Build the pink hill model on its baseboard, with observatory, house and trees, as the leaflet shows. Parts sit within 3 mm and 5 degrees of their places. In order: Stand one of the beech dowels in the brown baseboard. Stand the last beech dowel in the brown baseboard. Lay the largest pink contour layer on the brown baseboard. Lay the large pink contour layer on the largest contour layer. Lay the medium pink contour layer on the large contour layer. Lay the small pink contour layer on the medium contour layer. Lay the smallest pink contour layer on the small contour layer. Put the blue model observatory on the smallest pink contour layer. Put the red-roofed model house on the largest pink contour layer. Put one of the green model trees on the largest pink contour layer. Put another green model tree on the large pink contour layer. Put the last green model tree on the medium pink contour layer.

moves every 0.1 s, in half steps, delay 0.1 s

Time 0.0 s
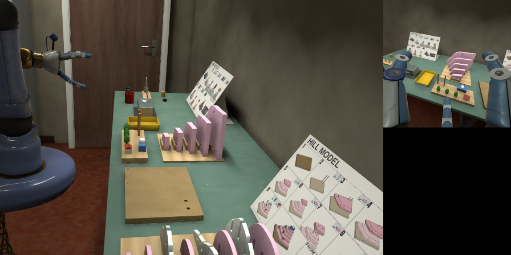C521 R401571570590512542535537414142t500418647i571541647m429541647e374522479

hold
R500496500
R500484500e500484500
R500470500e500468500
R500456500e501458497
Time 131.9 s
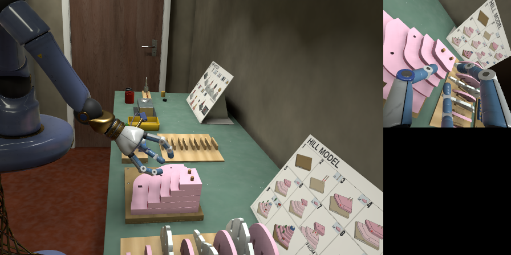C521 R487610465582557502523469408045t500470647i527516647m474515647e387510463

R490486508
hold
R500500500
hold
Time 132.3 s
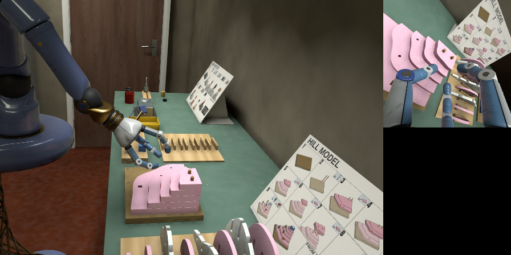C521 R486609466581559501522471407045t500470647i527516647m474515647e386507466

hold
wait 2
R501500502502500499500
R503504514503500503500
R506510532507498508500
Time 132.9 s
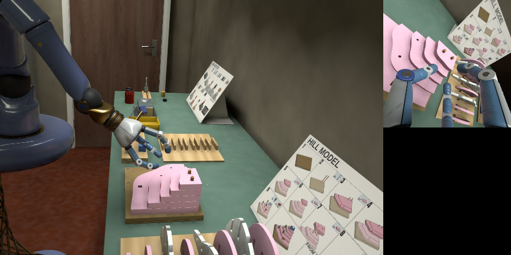C521 R486609467580559501522473406045t500470647i527516647m474515647e386507466

R512516556512496513500e526498517
R512524577514496518500e538498530
R512528599516496524500e544496540
R506530616518496529500e547498548
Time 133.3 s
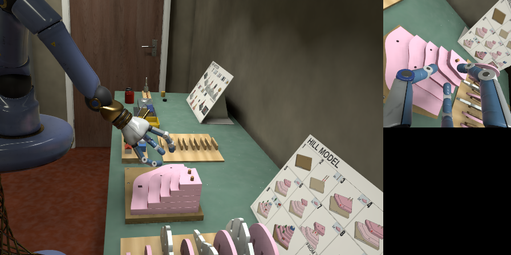C521 R489614482572568510527485405045t500470647i527516647m474515647e393507472

R498532630518496534500e548496556
R488532636515498537500e548496565
R478530643511500539500
R467526643507502540500
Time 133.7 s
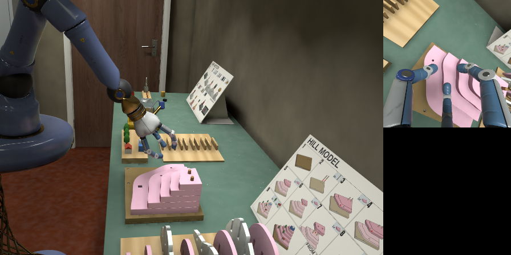C521 R486622511553583519530504405045t500470647i527516647m474515647e404506486

R458520637502504538500e529498579
R449514630499506535500e522498577
R444510617496508532500
R441506606492510529500
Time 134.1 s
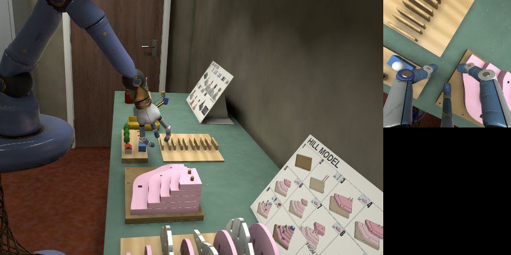C521 R476625539531593518524511403045t500470647i527516647m474515647e409505503

R443502590490508523500
R446500575490508519500
R457498558493506514500
R467498541493504509500
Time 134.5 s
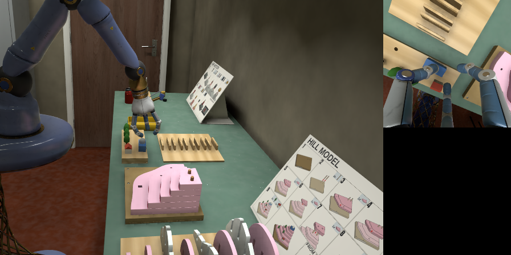C521 R465626555518598510516507402045t500470647i527516647m474515647e408505516

R476498527496504506500
R488498513497502503500
hold
hold
